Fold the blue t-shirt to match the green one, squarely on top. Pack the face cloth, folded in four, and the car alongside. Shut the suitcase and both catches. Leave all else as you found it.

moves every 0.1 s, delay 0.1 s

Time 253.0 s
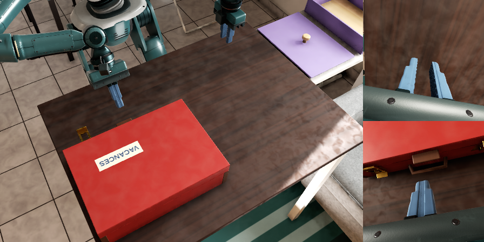C554 R459700413526586456413501450000e373641416 L546696485500600500552500415022e578630552

R468496483501500502500
R470497483502500502500
R473499483
R474501483
R477502486501500501500
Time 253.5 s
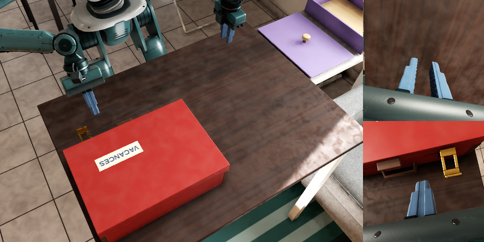C554 R443697404525587458413501450000e355636426 L546696485500600500552500415022e578630552

R481502488
R487503491
R491504494
R495507495
R498509496
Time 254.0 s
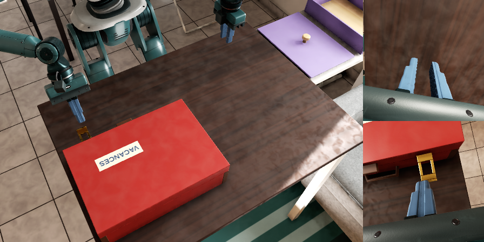C554 R434699399524588459413500450000e348634433 L546696485500600500552500415022e578630552

R500506498
hold
hold
R500503498
R500506496
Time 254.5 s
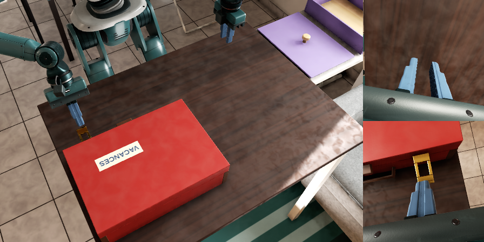C554 R434701397524588459413500450000e348635433 L546696485500600500552500415022e578630552

R500510496499500499500
R500511498498500499500
R500511500498500499500
R500509499498500499500
R500509499498500499500
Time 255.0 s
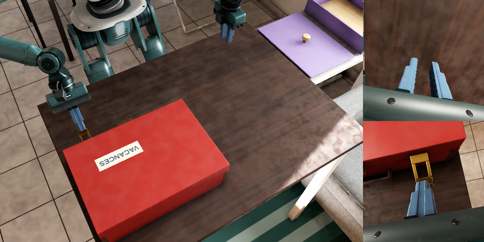C554 R434706396525587457413500450000e349636432 L546696485500600500552500415022e578630552

R501509499
R501509498499500499500
R502508497498500499500
R502507497498500499500
R502507497498500499500
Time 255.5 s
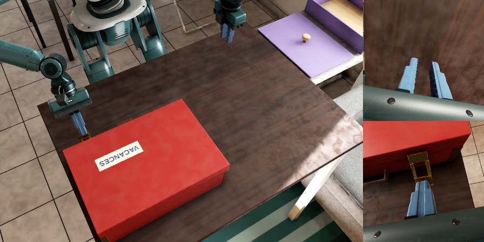C554 R434711395527585454413500450000e350637431 L546696485500600500552500415022e578630552

R501507497498500499500e503500497
R502507496498500499500
R503506495498500498500
R503507495
R503506495498500499500
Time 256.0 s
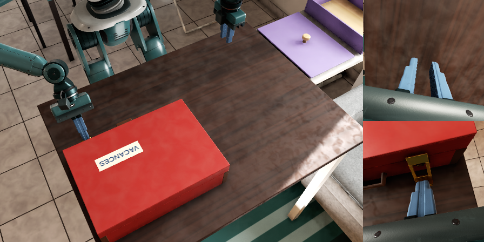C554 R436714393529582451413501450000e351638430 L546696485500600500552500415022e578630552

R503506495498500499500
R503505494498500499500
R504504494498500499500
R504503494
R503503495499500499500
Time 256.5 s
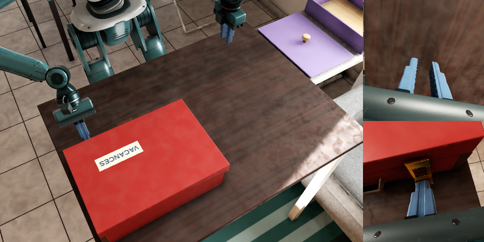C554 R437717390530580448413500450000e353640428 L546696485500600500552500415022e578630552

hold
R500500499
hold
hold
R501501498499500500500
R502502496
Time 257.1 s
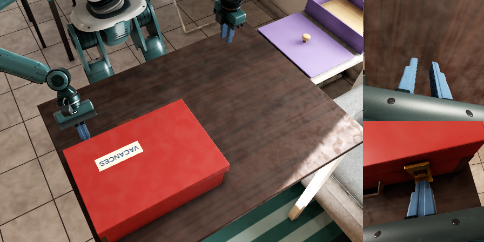C554 R438717389531580448413501450000e354640428 L546696485500600500552500415022e578630552

R503502496499500499500
R502501497
hold
hold
R500497499 L500500499500500500507
R499494502500500500510 L500500500500500500514
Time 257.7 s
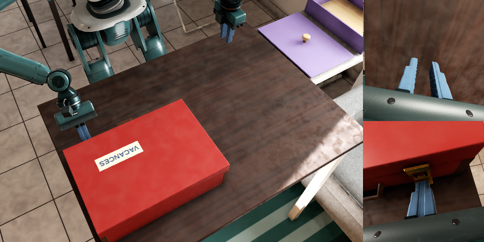C554 R438718388531579447413501450000e354641428 L546696485500600500552500415022e578630552

R497491506500500501506 L500500500
R496490508501500501511 L500500500500500500510
R495489508
R495490509501500501517 L500500500500500500507
R494490510502500501500
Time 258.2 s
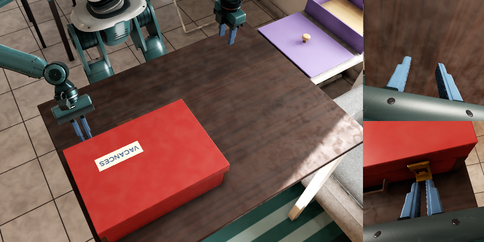C554 R437713391531580448413500450015e352639430 L546696485500600500552500415046e578630552

R494490511502500501520 L500500500500500500507
R493489511502500501500 L500500500
R494489511502500501500
R496493507
hold
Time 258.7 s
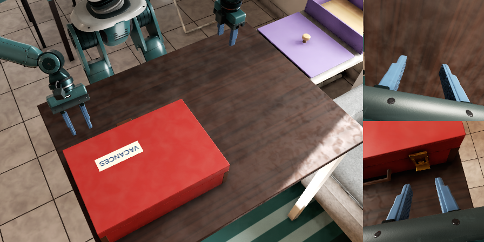C554 R433707397529582450413500450040e347636433 L546696485500600500552500415056e578630552

hold
hold
hold
R497494505502500501513 L500500500500500500507
R495488509504500502525 L500500500500500500513
R494484511505500503500
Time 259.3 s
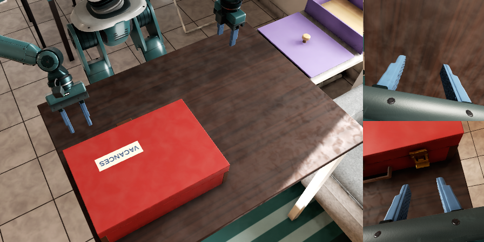C554 R432706398528583452413501450049e346636434 L546696485500600500552500415064e578630552

R495484510505500503521 L500500500500500500508
R494484510505500503500
R495484509505500503512 L500500500500500500507
R495484508505500503500
R496484506504500503507 L500500500500500500506
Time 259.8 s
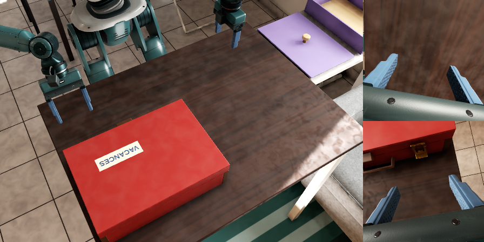C554 R429697404524588460413500450084e344633438 L546696485500600500552500415084e578630552

R497486505504500502500
R498489505503500502500
R498493503502500501500
hold
hold
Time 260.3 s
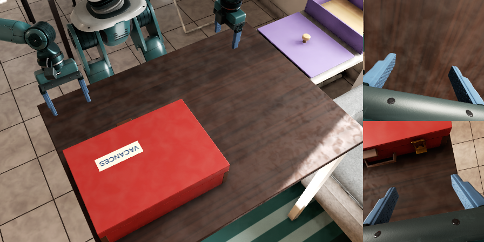C554 R428691406521591465413501450090e343632439 L546696485500600500552500415090e578630552

hold
hold
hold
hold
hold
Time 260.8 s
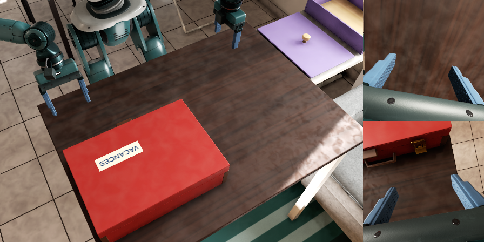C554 R428691406521591465413501450090e343632439 L546696485500600500552500415090e578630552

hold
hold
hold
hold
hold
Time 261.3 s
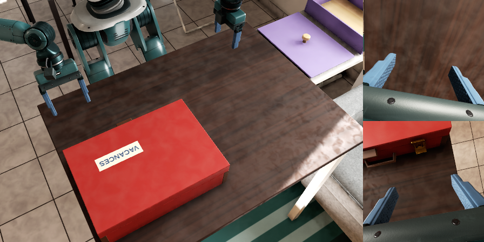C554 R428691406521591465413501450090e343632439 L546696485500600500552500415090e578630552

done
